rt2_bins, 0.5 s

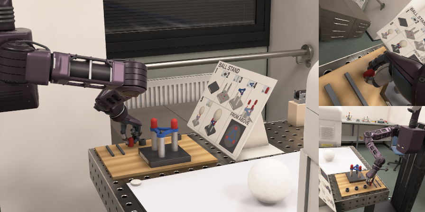R 438 118 38, 0 0 -100, 94 34 0, 15, tips 13 25 104, 20 54 105, 5 53 106, -9 34 52, -17 33 47. Base. Camera 38 -1380 596, 31 91 -27, 94 -33 -3

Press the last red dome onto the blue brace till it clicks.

0 119 81 169 128 128 128 252 128 128 128 128 128 128 128 128 128 128 128 127 128 128 126 128 128 128
